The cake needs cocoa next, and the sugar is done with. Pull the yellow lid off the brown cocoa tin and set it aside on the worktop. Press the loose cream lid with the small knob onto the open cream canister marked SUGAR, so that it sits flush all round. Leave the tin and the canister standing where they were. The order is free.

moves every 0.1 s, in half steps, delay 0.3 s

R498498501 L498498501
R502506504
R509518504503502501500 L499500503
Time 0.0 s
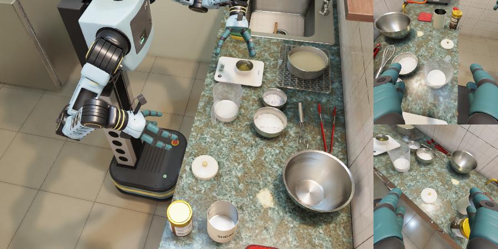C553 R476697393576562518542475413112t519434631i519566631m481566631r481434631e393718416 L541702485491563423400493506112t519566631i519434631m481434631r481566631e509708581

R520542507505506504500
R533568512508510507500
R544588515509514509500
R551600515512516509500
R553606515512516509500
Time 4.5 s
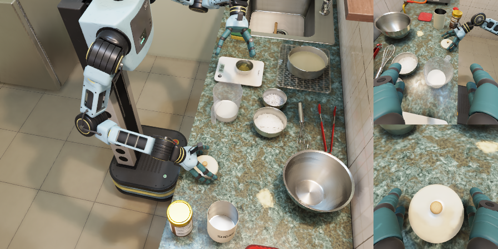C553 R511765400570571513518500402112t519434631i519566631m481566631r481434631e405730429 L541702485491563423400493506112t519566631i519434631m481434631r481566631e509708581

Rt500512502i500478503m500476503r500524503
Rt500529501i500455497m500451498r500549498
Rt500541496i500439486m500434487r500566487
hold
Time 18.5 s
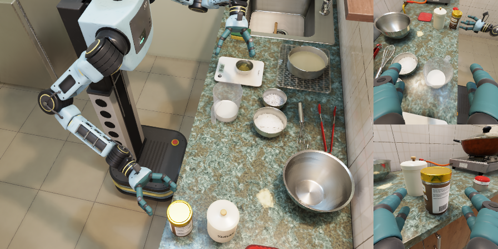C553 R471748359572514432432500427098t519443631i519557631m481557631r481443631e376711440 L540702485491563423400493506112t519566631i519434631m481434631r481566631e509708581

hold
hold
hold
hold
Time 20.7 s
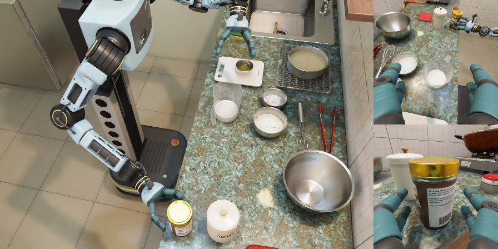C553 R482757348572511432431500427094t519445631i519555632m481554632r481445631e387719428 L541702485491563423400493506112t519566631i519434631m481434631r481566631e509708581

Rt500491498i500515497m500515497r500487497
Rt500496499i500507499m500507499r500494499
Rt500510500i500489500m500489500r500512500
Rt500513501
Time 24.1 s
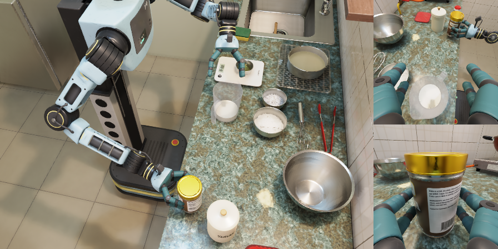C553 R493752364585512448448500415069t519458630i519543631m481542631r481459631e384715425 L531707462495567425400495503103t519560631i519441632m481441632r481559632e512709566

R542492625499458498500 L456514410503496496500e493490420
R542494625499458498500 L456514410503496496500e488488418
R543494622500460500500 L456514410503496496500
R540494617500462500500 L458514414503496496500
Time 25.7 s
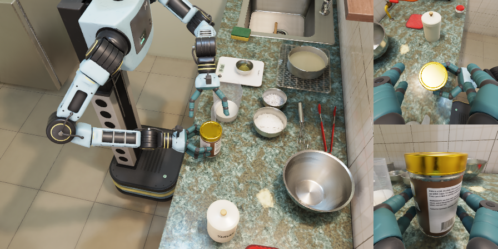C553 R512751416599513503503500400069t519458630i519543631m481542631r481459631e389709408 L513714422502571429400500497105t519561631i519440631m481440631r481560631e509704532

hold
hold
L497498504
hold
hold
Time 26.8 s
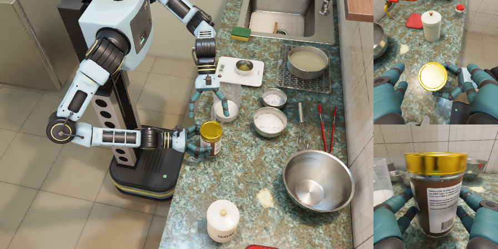C553 R512750417599513503503500400069t519458630i519543631m481542631r481459631e389709408 L513716422502571429400500497105t519561631i519440631m481440631r481560631e508705532

L505544479
L501534486
L500522491
L498514496
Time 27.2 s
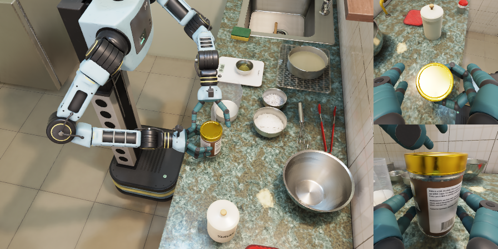C553 R512750417599513503503500400069t519458630i519543631m481542631r481459631e389709408 L515725417502571429400500497105t519561631i519440631m481440631r481560631e506706530

hold
L498500501
hold
hold
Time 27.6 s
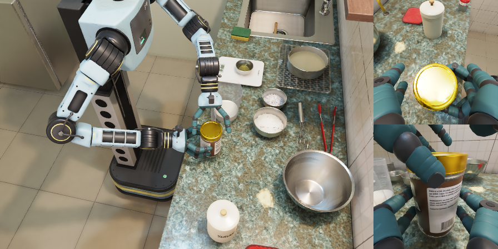C553 R512750417599513503503500400069t519458630i519543631m481542631r481459631e389709408 L515729415502571429400500497105t519561631i519440631m481440631r481560631e504707528

Lt500493500i500505500m500505500r500495500
Lt500487500i500511500m500511500r500489500
Lt500488500i500511500m500511500r500489500
Lt500488500i500511500m500511500r500489500
Lt500488500i500511500m500511500r500489500
Lt500488500i500511500m500499500r500489500
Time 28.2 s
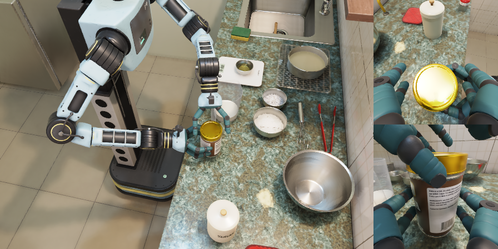C553 R512750417599513503503500400069t519458630i519543631m481542631r481459631e389709408 L515729414502571429400500497094t519554631i519444632m481444632r481556632e504707528

Lt500490500i500511500r500502500
Lt500495500i500510500
Lt500497500i500504500m500508501r500493501
Lt500484497i500523495m500530498r500470497
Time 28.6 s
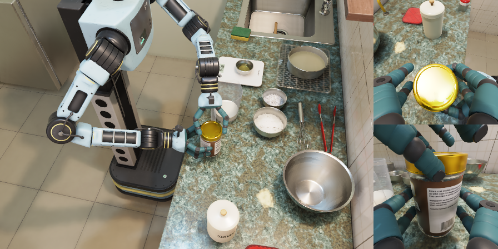C553 R512750417599512503503500400069t519458630i519543631m481542631r481459631e389709408 L515729414502571429400500497066t519539631i519457631m481451631r481548631e504707528

Lt500471490i500541484m500551488r500448486
Lt500465484i500550472m500563476r500437474
Lt500479490i500532482m500559479r500440477
Lt500524508i500470510m500517499r500485499
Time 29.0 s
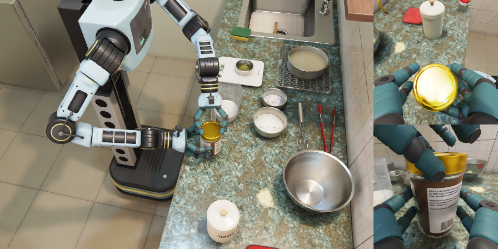C553 R512750417599513503503500400069t519458630i519543631m481542631r481459631e389709408 L515729414502571429400500497047t519531631i519468631m481452632r481547632e504707528

Lt500526508i500468511m500519499r500482499
Lm500522498r500479498
Lt500509502m500525498r500476498
L497492504i500494501m500528497r500473498
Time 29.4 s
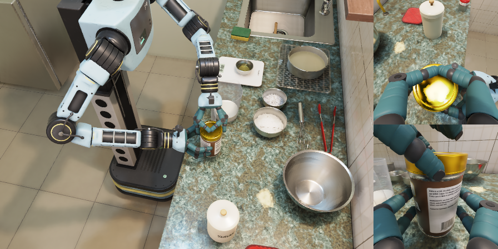C553 R512750417599513503503500400069t519458630i519543631m481542631r481459631e389709408 L515729414502571429400500497000t519511625i519497622m481453631r481546631e504707528

L497486504m500530496r500470497
L497480504m500533495r500468496
L497474504m500535495r500465495
L497470504m500537494r500463494
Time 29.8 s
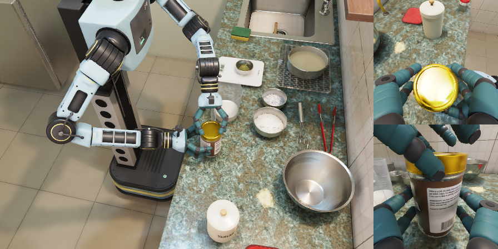C553 R512750417599512503503500400069t519458630i519543631m481542631r481459631e389709408 L515729414502571429400500497050t519533631i519468631m481453631r481547631e504707528

L499474503t500510500i500490500m500530496r500470497
L499470503r500470496
L499464503i500491500m500531496r500469496
L497464504r500468496
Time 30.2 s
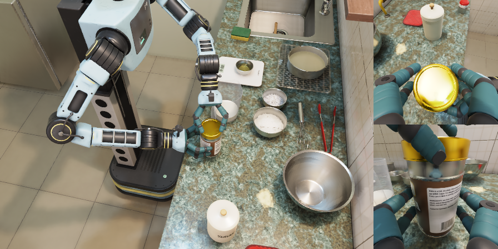C553 R512750417599512503503500400069t519458630i519543631m481542631r481459631e389709408 L515726415502570429400500497050t519533631i519467631m481453631r481547631e505706528

L497470504m500532495r500467495
L496480502
Lm500533495r500466495
hold
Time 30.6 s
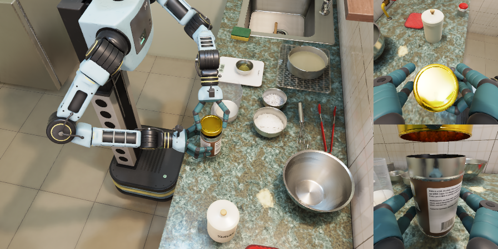C553 R512750417599513503503500400069t519458630i519543631m481542631r481459631e389709408 L515720415502571429400500497069t519543631i519457631m481453631r481548631e506703527

Lm500534495r500465495
Lm500535494r500464494
R497498499 L498498505
R493498488499504498500 L498490513m500536494r500463494
R486500469499510498500 L497482520500498500500r500462493
R474500439499522498500 L495486528500496500500m500537494e503510514
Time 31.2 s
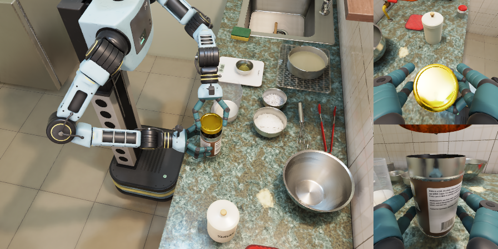C553 R512750417599513503503500400069t519458630i519543631m481542631r481459631e389709408 L515718414502571429400500497070t519543631i519457631m481453631r481547631e507702526

R464500412500530500500 L491504530500490500500m500537493
R457502394500536500500 L485544524500484500500m500538493r500461493
R452502385500538500500 L480580513500480500500
R452504381499540498500t500540491r500555476 L478608505500476500500
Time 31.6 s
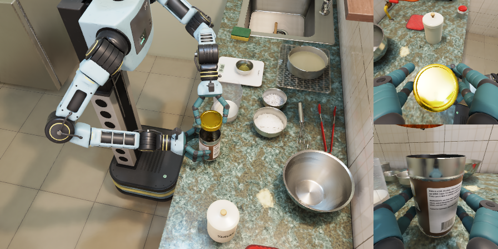C553 R511751413599512499499500400069t519458630i519543631m481542631r481459631e388709409 L515716416503571429400500497070t519543631i519457631m481453631r481547631e507703528

R452504381499542498500 L476618502500474500500m500539493r500460493e473540512
R453504380499542498500 L475622500500474500500e480528509
R452504381500542500500 L478622501500474500500m500540493e483518502
R451502379500542500500 L481616499500478500500r500459493e486510494
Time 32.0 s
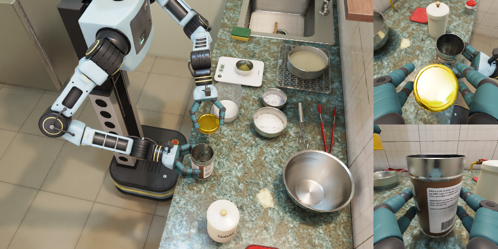C553 R503752392596512477476500403069t519458630i519543631m481542631r481459631e383708414 L513728419511571430401500485070t519543631i519457631m481453631r481547631e505709532

R452502381500542500500 L486604494500482500500m500540492r500458492e489500483
R453504382500540500500 L493584488500488500500m500541492e491492475
R456506389500538500500 L499566485e488492473
R464512412500530500500 L502548487r500457492e486498478
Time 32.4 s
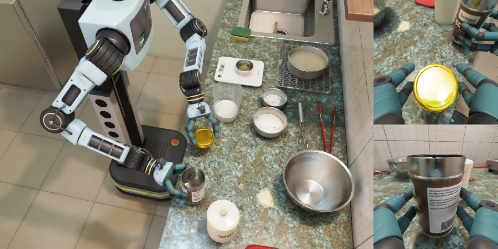C553 R495753370588512454454500411069t519458631i519543631m481542631r481459631e382712421 L509749419521571433405500470070t519543631i519457631m481453631r481547631e501714532

R475516441499522498500 L501534493m500542492e487502484
R487522471499514498500 L502522499
R492522489 L501512502m500543492r500456492
R497520499500502500500
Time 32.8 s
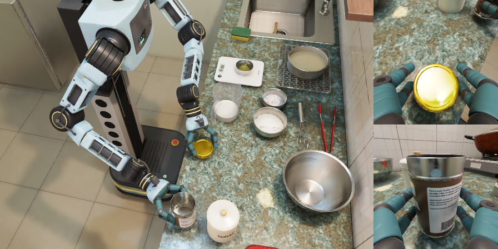C553 R487754350576512436436500424069t519458631i519543631m481542631r481459631e387719427 L509763416525571434406500465070t519543631i519457631m481453631r481547631e499713528

R496514502 Lr500456492
R499506503 Lm500544491r500455491
hold
hold
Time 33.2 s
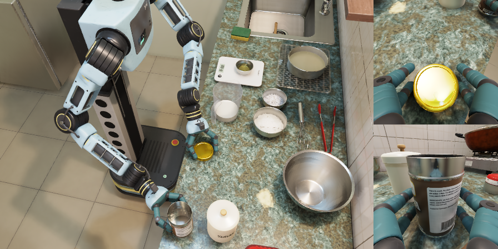C553 R485758345572512432431500427069t519458631i519543631m481542631r481459631e390721426 L509766415525571434406500465070t519543631i519457631m481453631r481547631e498713527

hold
hold
Rt500521498i500467494m500468494r500531494 Lt500514500i500487500m500533499r500466499
Rt499500500i500501500m500501500r500501500 Lt500517499i500483499m500528502r500471502
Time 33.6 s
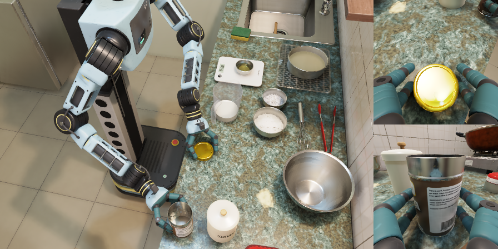C553 R485759346572512432431500427069t519458631i519543631m481542631r481459631e390721425 L509766416525571434406500465070t519543631i519457631m481453631r481547631e498713527

Rt500498500i500502500m500502500r500498500 Lt500514499i500485499m500526503r500474503
Rt500496500i500504500m500504500r500496500 Lm500524503r500476503
Rt500490500i500509500m500509500r500489500 Lt500502500i500497500m500521502r500479502
Rt500484500i500515500m500515500r500484500 Lm500519501r500481501
Rt500489500i500510500m500510500r500488500 Lm500517501r500484501
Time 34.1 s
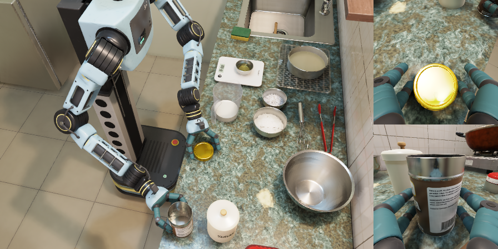C553 R485759346572512432431500427073t518456631i519546631m481545631r481457631e390721425 L509765416525571434406500465099t519558631i519443631m481453633r481547634e498713528

Rt500496500i500504500r500494500 L500504500m500514501r500486501
Lm500512501r500489501
Lm500509501r500491500
Lm500507500r500494500
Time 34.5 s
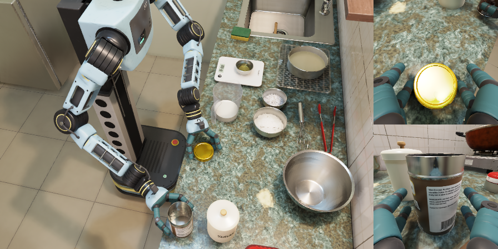C553 R485759346572512432431500427099t518442631i519557632m481557632r481444632e390721425 L509765416524571434406500465104t519560631i519440631m481452635r481547635e498713528

R498500501 Lm500505500r500496500
Lm500503499r500499499
Lm500501499r500501499
Lm500499499r500503499
Lm500496499r500505499
Lm500495499r500507499
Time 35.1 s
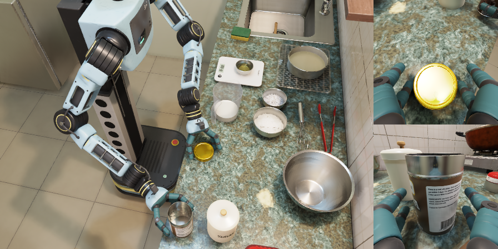C553 R485760345572512432431500427098t518443631i519557632m481557631r481443632e390721425 L509765416524571434406500465104t519560631i519440631m481451634r481548634e498713527

Lm500494499r500509498
Lm500493499r500510498
R496496505 L498496501m500493498r500510497
R491494512 L499486503m500493498r500508498
R478488523 L497466504m500496499r500504499
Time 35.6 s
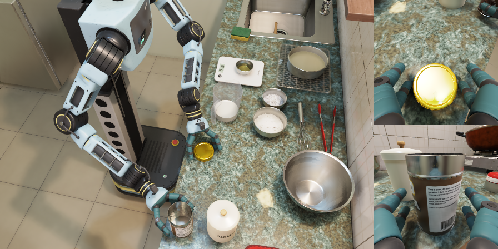C553 R485760345572512432431500427098t518443631i519557632m481557631r481443632e390721425 L509766416524571434406500465104t519560631i519440631m481447633r481552633e498713527

R463480536 L495448507m500499500r500500501
R450472547 L491430512r500498501
R443466554 L486422517
R443460555 L484420520
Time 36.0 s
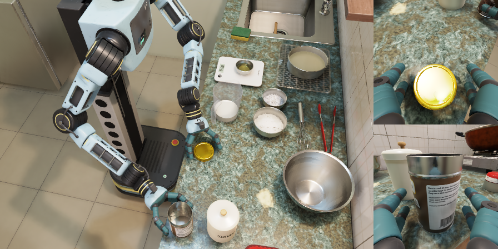C553 R484759347572512432431500427098t518443631i519557632m481557631r481443632e388720426 L509764416525571434406500465104t519560631i519440631m481440631r481562630e499713528

R448454551 L482422521
R457446542 L484432517
R466438534 L487450514
R477440524 L493468508
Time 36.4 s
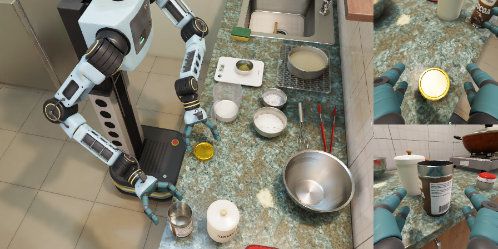C553 R475754355572512432431500427098t518443631i519557632m481557631r481443632e379714434 L507751418525571434406500465104t519560631i519440631m481440631r481561631e503710530

R486452517 L497484506
R491468509
hold
hold
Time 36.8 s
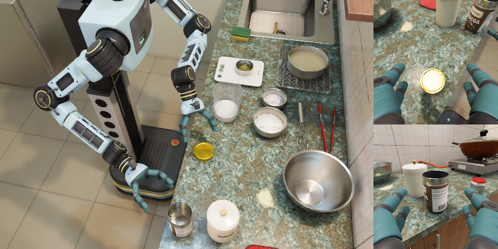C553 R468744362572512432431500427098t518443631i519557632m481557631r481443632e373707442 L505742420525571434406500465104t519560631i519440631m481440631r481561631e506708532

R499498503
hold
hold
hold
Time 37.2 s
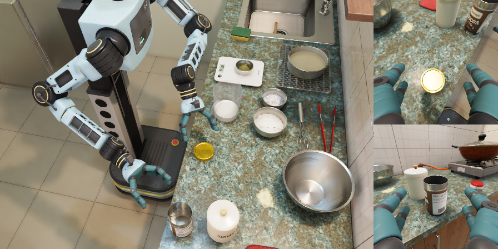C553 R467740362572512432431500427098t518443631i519557632m481557631r481443632e372705444 L505741420525571434406500465104t519560631i519440631m481440631r481561631e506708532

hold
hold
hold
hold
